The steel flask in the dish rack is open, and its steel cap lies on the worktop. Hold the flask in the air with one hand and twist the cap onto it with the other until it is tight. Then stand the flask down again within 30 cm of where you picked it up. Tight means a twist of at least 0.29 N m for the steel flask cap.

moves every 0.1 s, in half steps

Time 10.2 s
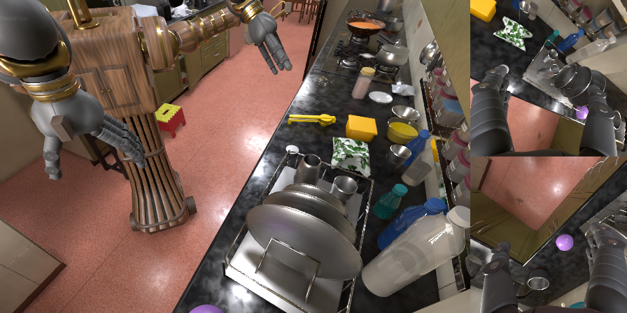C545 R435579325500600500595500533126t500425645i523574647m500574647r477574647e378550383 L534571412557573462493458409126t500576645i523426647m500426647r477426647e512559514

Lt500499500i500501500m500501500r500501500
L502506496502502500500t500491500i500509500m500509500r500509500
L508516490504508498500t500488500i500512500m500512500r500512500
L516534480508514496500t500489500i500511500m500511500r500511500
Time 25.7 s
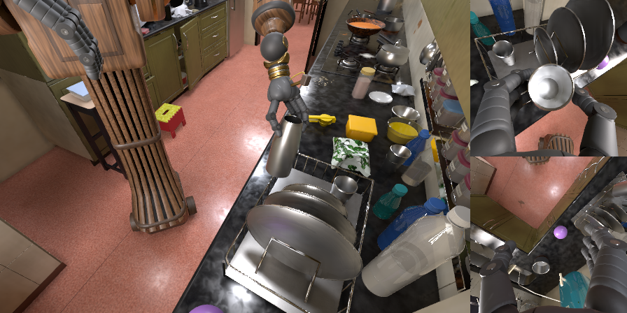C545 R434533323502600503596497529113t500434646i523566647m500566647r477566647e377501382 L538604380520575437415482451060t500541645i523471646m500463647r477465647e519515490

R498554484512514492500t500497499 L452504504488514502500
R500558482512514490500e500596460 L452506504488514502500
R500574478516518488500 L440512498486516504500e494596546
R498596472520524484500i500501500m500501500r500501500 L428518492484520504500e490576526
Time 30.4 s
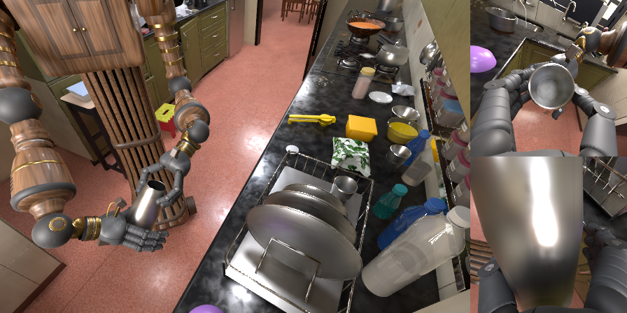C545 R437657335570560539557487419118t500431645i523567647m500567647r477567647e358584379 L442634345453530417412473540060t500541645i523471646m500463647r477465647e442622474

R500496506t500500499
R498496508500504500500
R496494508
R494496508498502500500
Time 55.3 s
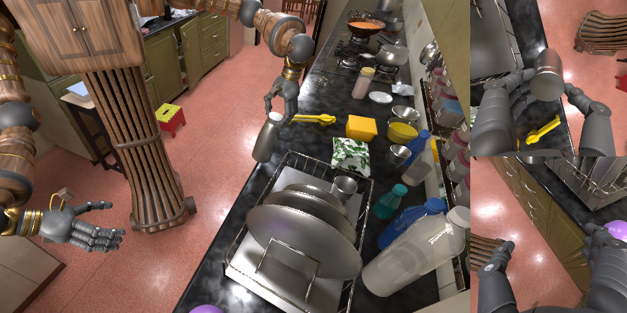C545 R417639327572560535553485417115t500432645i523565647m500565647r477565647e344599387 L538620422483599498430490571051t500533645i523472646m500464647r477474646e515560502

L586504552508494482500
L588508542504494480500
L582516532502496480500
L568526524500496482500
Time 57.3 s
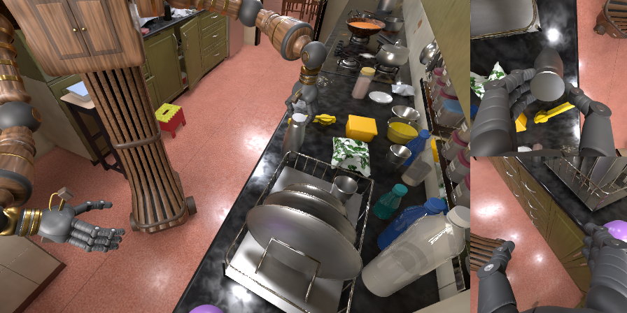C545 R417638327572560535553485417115t500432645i523565647m500565647r477565647e344599387 L561630431500600500426500567051t500533645i523472646m500464646r477474646e515559503

hold
R500498500 L500498500
hold
R496494500 L498492498
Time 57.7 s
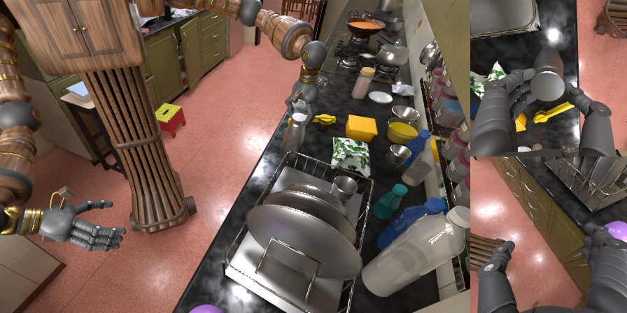C545 R417638328572560535553485417115t500432645i523565647m500565647r477565647e344599387 L561629432500600500426500567051t500533645i523472646m500464646r477474646e515559504

L498494498t500472491i500515496m500521495r500510498
R498498498 Lt500488498i500506499m500509499r500504500
Lt500501500i500499500m500499500r500499500
Lt500502500i500498500m500498500r500498500
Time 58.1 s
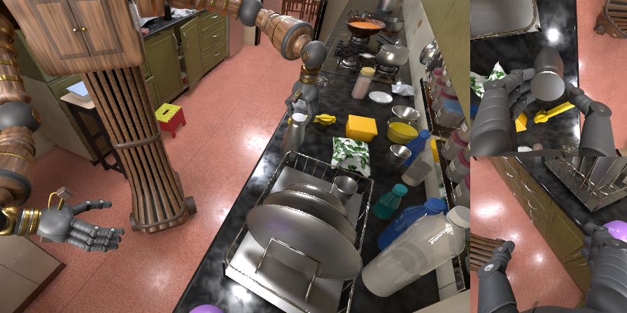C545 R417637327572560535553485416115t500432645i523565647m500565647r477565647e344599387 L561629431500600500426500567054t500535645i523471646m500463647r477473647e515559503

Lt500503500i500497500m500497500r500497500
R502504502 L500502502t500503500i500496500m500496500r500496500
L500502502t500510500i500488500m500491500r500485500
R500500502 Lt500514500i500483501m500488500r500482500
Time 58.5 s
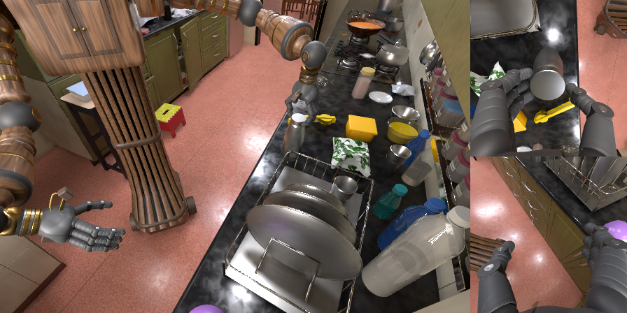C545 R417638327572560535553485417115t500432645i523565647m500565647r477565647e344599387 L561629431500600500426500567065t500540645i523463646m500457647r477464647e515559503

Lt500511500m500492500
Li500492500m500498500
Lm500501500
hold
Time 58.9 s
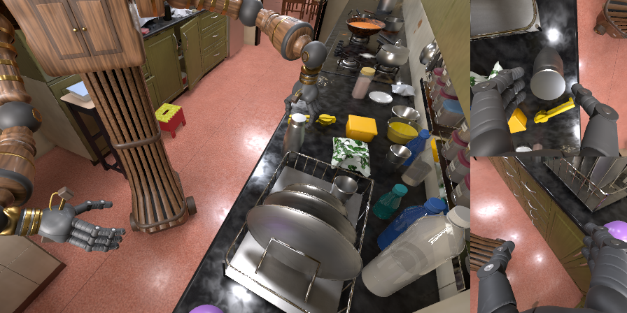C545 R417638327572560535553485417115t500432645i523565647m500565647r477565647e344599387 L561630431500600500426500567079t500548645i523453647m500452647r477453647e515559503

hold
R498498502 L498486502
L498472502
R502494500 L494444494502500498500
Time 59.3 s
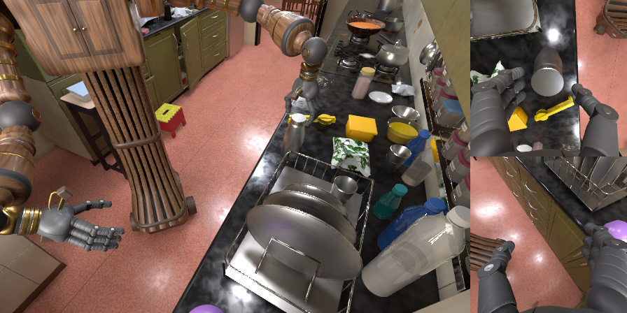C545 R416638328572560535553485417115t500432645i523565647m500565647r477565647e344599387 L560625431501600500426501567079t500549645i523452647m500452647r477453647e516556504

L486424484506500494500
L478426476510500492500
L474442472512500490500
L480462476512500490500
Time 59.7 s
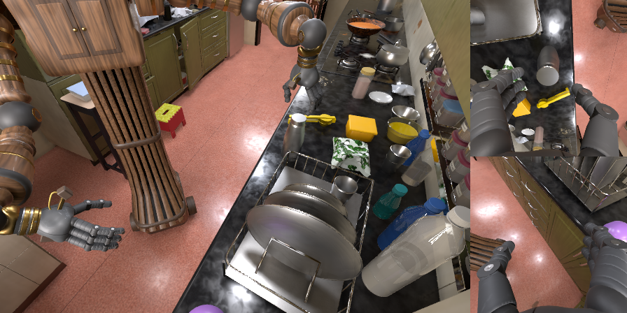C545 R417637327572560535553485417115t500432645i523565647m500565647r477565647e344599387 L556611426508599507426501567079t500549645i523452647m500452647r477453647e517554501

R500500500 L486476484508500492500
R500504500 L492494490
L496502496502500500500
hold
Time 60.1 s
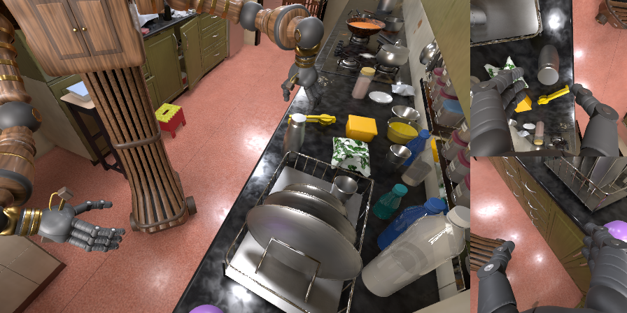C545 R417638327572560535553485417115t500432645i523565647m500565647r477565647e344599387 L555609424510599510426500567079t500549645i523452647m500452647r477453647e516562497

hold
L500498502
R500500500
hold
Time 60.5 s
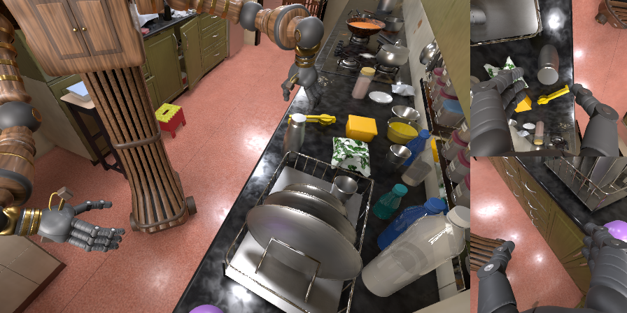C545 R417638327572560535553485416115t500432645i523565647m500565647r477565647e344599387 L555609425510599510426500567079t500549645i523452647m500452647r477453647e516562497

hold
hold
hold
hold
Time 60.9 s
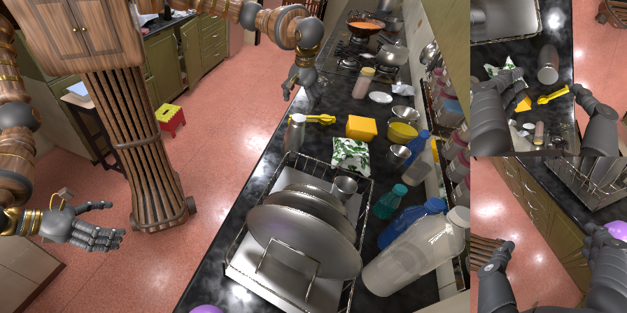C545 R417638327572560535553485417115t500432645i523565647m500565647r477565647e344599387 L555609425510599511426500567079t500549645i523452647m500452647r477453647e516562497

hold
R498494500 L498494498
hold
hold
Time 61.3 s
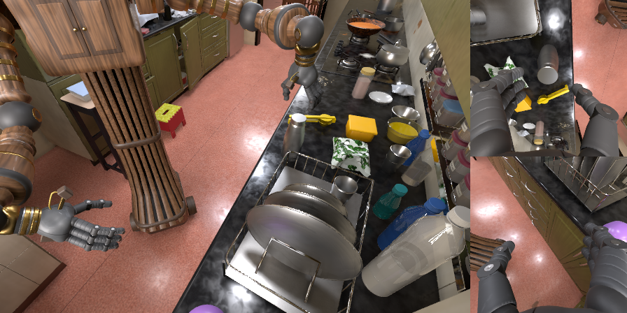C545 R417637327572560535553485416115t500432645i523565647m500565647r477565647e344599387 L555609425510599510426500567079t500549645i523452647m500452647r477453647e515562497

R498500500 L500500500
hold
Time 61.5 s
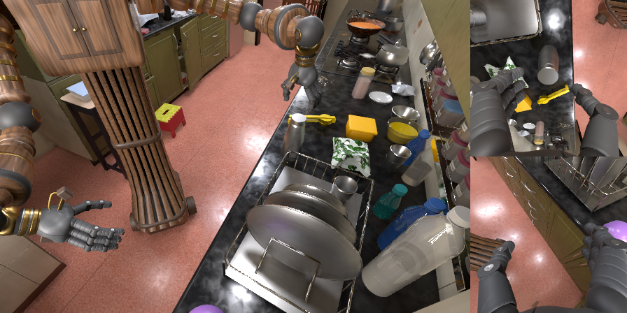C545 R417637327572560535553485416115t500432645i523565647m500565647r477565647e344599387 L555609424510599510426500567079t500549645i523452647m500452647r477453647e516562497

hold
R502504502 L500504504
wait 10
R498498502 L500498502
R502494500 L500494502
hold
hold
L500500500
hold
R496504502 L498504500
done
